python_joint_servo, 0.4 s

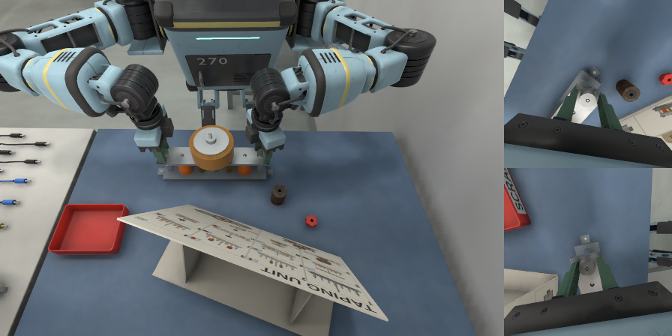R joints 125 48 -91 122 96 -91 -12, 421 -190 102, 0 0 -100, -100 5 0, 33. L joints 130 27 -97 110 99 -85 12, 441 75 101, 0 0 -100, 94 34 0, 37. Torso joints 390. Base. Camera 837 -9 652, -53 8 -84, 9 100 4
right.servo_j([2.185, 0.831, -1.584, 2.137, 1.681, -1.596, -0.211])
right.gripper.move(0.033)
left.servo_j([2.271, 0.465, -1.692, 1.925, 1.734, -1.484, 0.216])
left.gripper.move(0.037)
torso.move(0.390)
base.move(0.000, 0.000, 0.000)

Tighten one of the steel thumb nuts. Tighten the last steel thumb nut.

right.servo_j([2.185, 0.831, -1.584, 2.138, 1.679, -1.595, -0.175])
right.gripper.move(0.000)
left.servo_j([2.267, 0.464, -1.688, 1.924, 1.735, -1.487, 0.181])
left.gripper.move(0.000)
